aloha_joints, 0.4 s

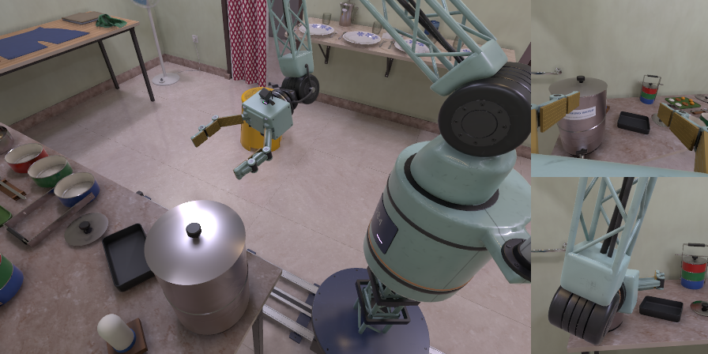R joints 45 55 143 95 78 -16, 587 -98 316, 71 67 -23, 68 -73 -4, 176. Torso joints 267. Camera 456 474 799, 0 -72 -69, -100 1 0
[0.792, 0.953, 2.503, 1.665, 1.359, -0.281, 1.00, 0.267]

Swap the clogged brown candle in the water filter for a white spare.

[0.639, 0.816, 2.476, 1.585, 1.215, -0.117, 0.63, 0.267]
